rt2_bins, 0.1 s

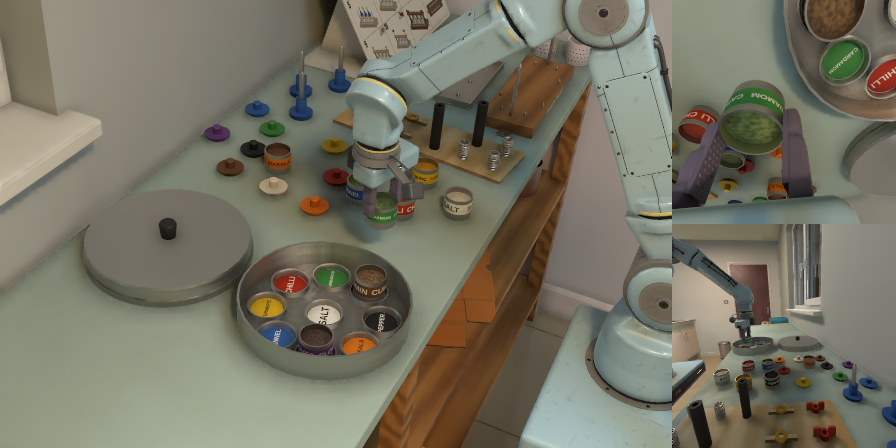R 499 43 113, 0 -1 -100, 31 95 -1, 47. Camera 77 1107 920, 33 -73 -59, -89 -44 5

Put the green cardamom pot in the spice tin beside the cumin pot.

0 136 144 127 128 128 117 122
